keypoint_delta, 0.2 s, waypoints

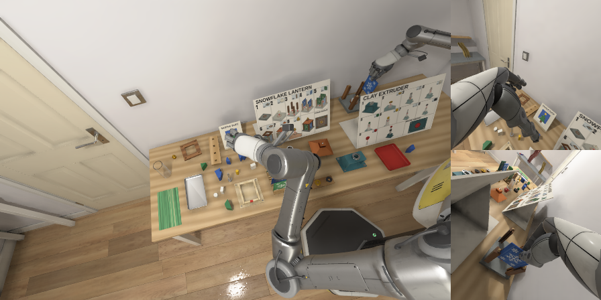R 694 884 901, -4 100 7, -98 -3 -20, 0, tips 18 44 134, 18 57 135, 7 49 68, -11 46 60. L -9 595 398, 7 72 69, 97 11 -22, 104, tips 9 10 133, 25 -112 135, 6 -113 135, -11 -113 131. Base. Camera 1853, -13 86 50, 99 15 0

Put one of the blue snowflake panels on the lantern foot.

R499535499502500502502500502t501529486i505473485m500500500r500499501 L500500499500500501501500502 B500500500
